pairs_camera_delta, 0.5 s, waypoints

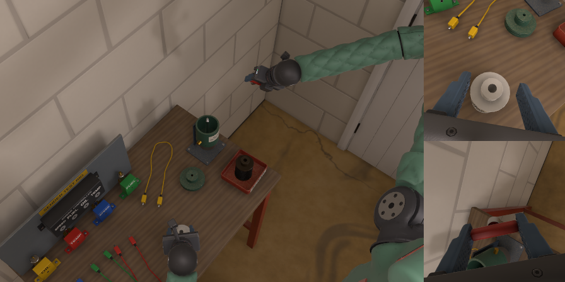R 156 -214 1655, -42 2 91, 87 30 39, 55. L -103 294 1504, -9 -21 97, 99 -11 7, 60. Camera 1584, 1 -52 -85

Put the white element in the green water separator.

R: position x=+0 y=+0 z=+0 grip=-10 | L: position x=+0 y=+13 z=+39 rotation rx=+0.3 ry=-0.4 rz=-0.3 grip=-3
